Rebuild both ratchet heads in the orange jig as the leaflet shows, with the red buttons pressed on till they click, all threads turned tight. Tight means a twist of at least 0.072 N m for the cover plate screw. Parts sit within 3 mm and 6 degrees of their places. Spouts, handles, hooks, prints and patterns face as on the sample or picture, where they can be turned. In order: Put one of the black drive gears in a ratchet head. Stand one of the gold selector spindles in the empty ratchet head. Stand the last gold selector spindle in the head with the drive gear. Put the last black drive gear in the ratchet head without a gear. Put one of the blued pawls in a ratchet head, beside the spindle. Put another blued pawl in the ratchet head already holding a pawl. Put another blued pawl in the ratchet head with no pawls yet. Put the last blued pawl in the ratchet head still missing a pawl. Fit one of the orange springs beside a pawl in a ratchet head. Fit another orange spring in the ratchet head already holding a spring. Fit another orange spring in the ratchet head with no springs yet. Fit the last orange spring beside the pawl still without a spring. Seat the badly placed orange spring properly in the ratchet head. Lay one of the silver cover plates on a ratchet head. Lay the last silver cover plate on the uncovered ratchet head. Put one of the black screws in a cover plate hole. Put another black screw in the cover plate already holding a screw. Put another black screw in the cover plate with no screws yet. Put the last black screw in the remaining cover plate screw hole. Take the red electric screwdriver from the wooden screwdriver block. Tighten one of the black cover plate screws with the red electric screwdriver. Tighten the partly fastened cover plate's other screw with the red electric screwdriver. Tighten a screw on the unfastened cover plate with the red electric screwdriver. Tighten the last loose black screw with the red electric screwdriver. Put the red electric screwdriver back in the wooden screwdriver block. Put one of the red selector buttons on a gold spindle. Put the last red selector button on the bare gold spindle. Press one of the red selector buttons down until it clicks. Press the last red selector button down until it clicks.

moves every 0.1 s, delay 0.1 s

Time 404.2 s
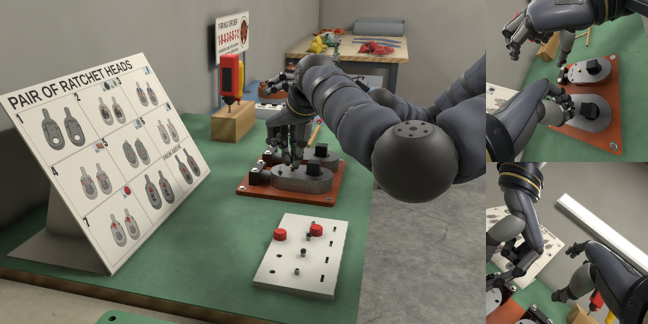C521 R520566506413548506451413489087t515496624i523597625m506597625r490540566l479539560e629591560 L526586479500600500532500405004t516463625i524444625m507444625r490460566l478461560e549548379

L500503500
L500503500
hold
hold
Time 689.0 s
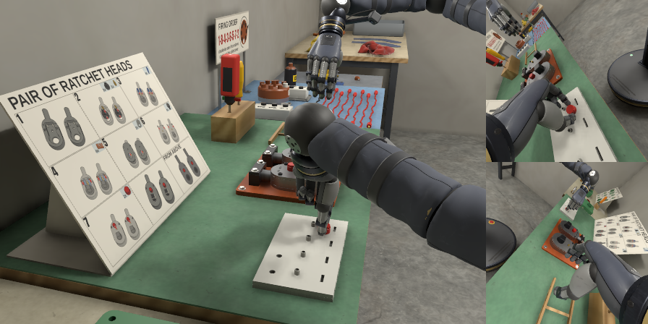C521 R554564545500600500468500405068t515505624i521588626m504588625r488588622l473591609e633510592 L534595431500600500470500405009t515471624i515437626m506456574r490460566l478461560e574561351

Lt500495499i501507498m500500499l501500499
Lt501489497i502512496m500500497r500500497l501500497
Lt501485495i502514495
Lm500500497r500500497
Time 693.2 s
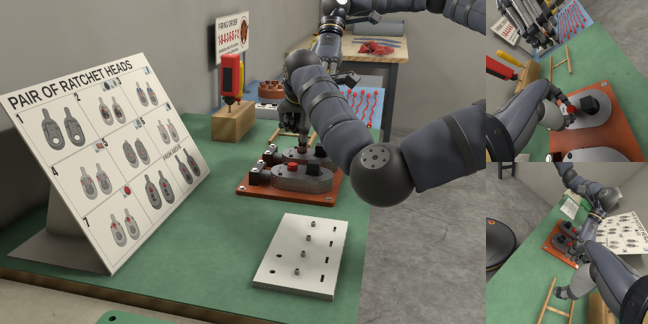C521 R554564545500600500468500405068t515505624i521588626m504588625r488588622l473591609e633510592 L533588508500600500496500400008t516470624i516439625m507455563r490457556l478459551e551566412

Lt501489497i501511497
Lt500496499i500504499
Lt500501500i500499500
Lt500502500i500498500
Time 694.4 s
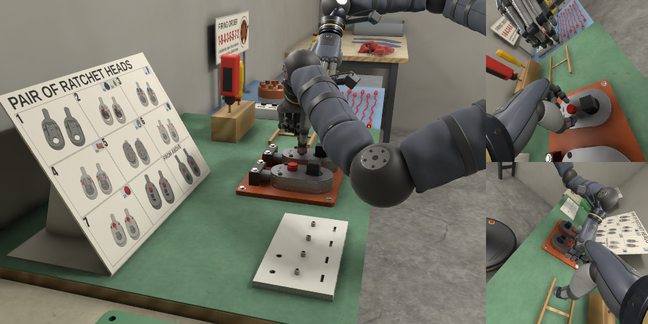C521 R554564545500600500468500405068t515505624i521588626m504588625r488588622l473591609e633510592 L533588507500600500496500400017t515476624i515430625m507457572r490459562l478461557e551566412

L500488500r500500502l500500502
L501485500m499500501
L501485500r500500502
L500490500m500500501
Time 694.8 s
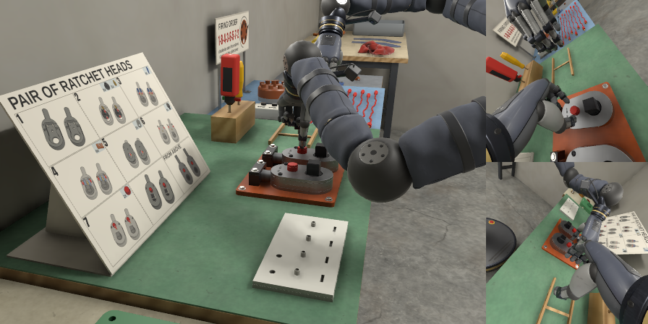C521 R554564545500600500468500405068t515505624i521588626m504588625r488588622l473591609e633510592 L533581507500600500496500400017t515475624i516430625m506457574r490459565l478461559e549563413

Lr500501501
hold
L500500500
hold
Lt515495500i500493501m500500502r500500502
Lt540475492i499463497m498488532r499500517l501502505
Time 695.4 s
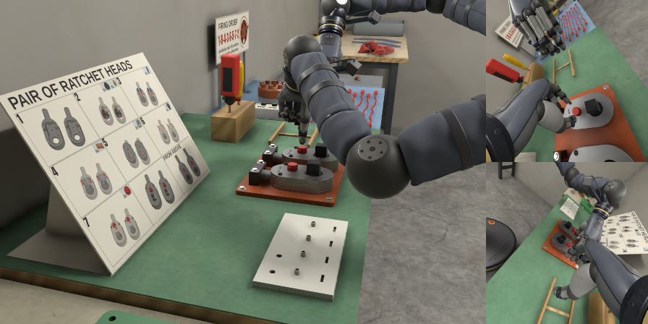C521 R554564545500600500468500405068t515505624i521588626m504588625r488588622l473591609e633510592 L533581507500600500496500400017t518475624i515429625m507457575r490460566l478461559e549563413

Lt550456477i503442485m495445551r496473548l497493529
Lt536442461i509444477m498401529r493422546l488457544
Lt502440455i510465479m500403495r493402516l477424525
Lt489461469i508485488m502442476r496423484l483429500
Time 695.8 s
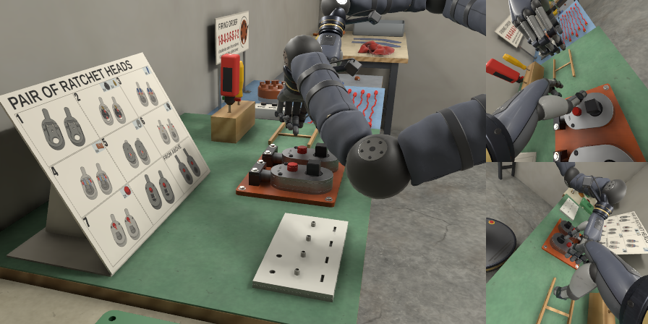C521 R554564545500600500468500405068t515505624i521588626m504588625r488588622l473591609e633510592 L533581507500600500496500400034t571425596i521369609m502383624r485412621l469441601e549563413

Lt488483488i504493493m501489492r500474487l493465489
Lt495500503i498507507m500508506r500496496l499491493
Lt497514510i491537524m499543520r501521512l500504502
Lt489528513i490570527m500586502r504570510l507537511
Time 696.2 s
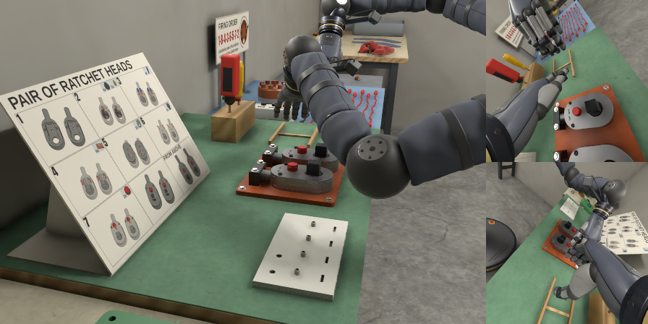C521 R554564545500600500468500405068t515505624i521588626m504588625r488588622l473591609e633510592 L533581507500600500496500400023t558399576i524364605m504358612r483364605l458386593e549563413

Lt478541508i495578515m502591466r507592475l517570492
Lt469545498i500552502m503559454r506571451l517565467
Lt476532495i501522497r503528454l519533457
Lt485516496l507505475
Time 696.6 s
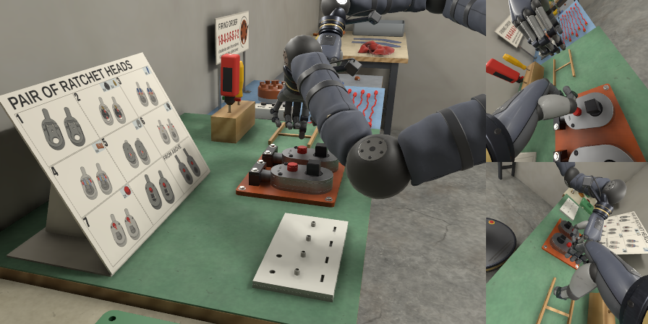C521 R554564545500600500468500405068t515505624i521588626m504588625r488588622l473591609e633510592 L533581507500600500496500400000t532444585i517446626m506455584r490459578l476459577e549563413

Lt494505496i500502499m500501494r500500494l501501491
Lt498502498i500503499m500500495l501500497
L500501499500502500500t499502498i500504499m500500496l500500498
L500502499500504500500i501504499
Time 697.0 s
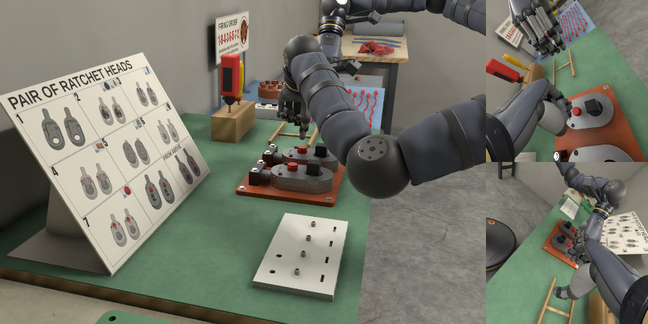C521 R554564545500600500468500405068t515505624i521588626m504588625r488588622l473591609e633510592 L533581507500600500495500400000t522455581i517449625m506456575r490460567l478461560e549563413

L499503499500505500500t499501499i500503499
L499502499500506500500
hold
hold
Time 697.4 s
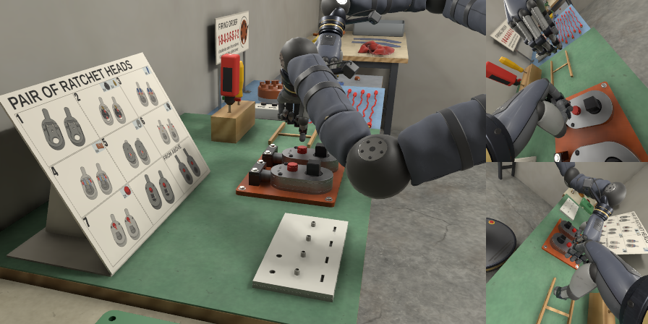C521 R554564545500600500468500405068t515505624i521588626m504588625r488588622l473591609e633510592 L532582507500600500488500401000t521456580i517452624m506457575r490460567l478461560e549563413

hold
L501502499
L500505499
L500508499
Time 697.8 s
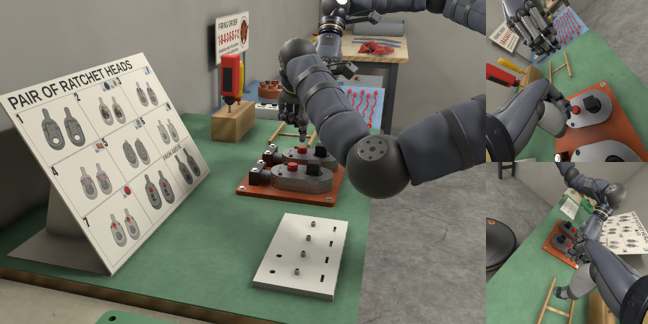C521 R554564545500600500468500405068t515505624i521588626m504588625r488588622l473591609e633510592 L532584507500600500488500401000t521456580i517452624m506457575r490460567l478461560e549563413

L500509498
L500509498
L500508498
L499511497
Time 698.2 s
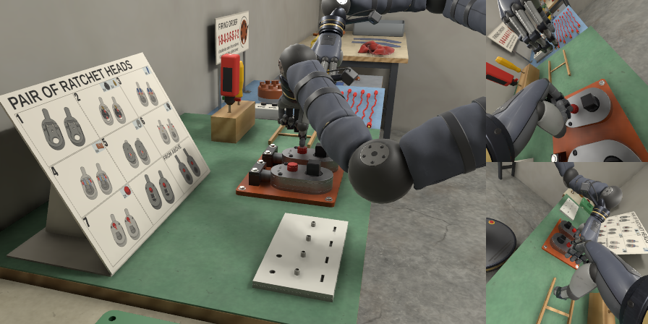C521 R554564545500600500468500405068t515505624i521588626m504588625r488588622l473591609e633510592 L532585507500600501488501401000t521456580i517453624m506457575r490460567l478461560e550564412

L499515496
L499519496
L499521495
L498523494i500498501e502505495
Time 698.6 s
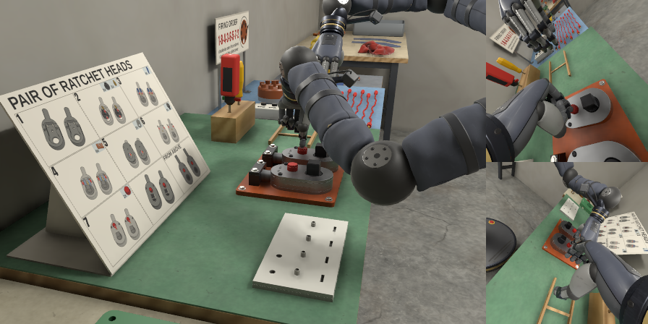C521 R554564545500600500467500405068t515505624i521588626m504588625r488588622l473591609e633510592 L533586507499600503488503401000t521456580i518454624m506457575r490460567l478461560e550565411

L499524494
hold
L499524494
Li499496501
L499524494496500499500
